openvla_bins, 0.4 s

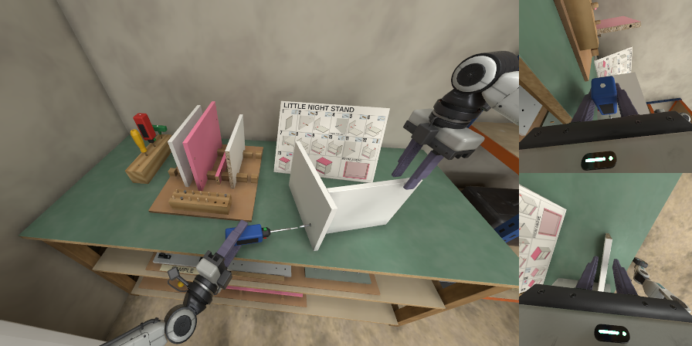R 385 15 505, 0 73 69, 16 68 -72, 36. L -50 174 580, 48 -60 64, 0 -73 -69, 42. Base. Head 6 43. Camera 586, 0 -73 -69

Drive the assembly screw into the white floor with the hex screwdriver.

128 165 164 128 128 128 71 128 128 128 128 128 128 63 128 128 128 128 128
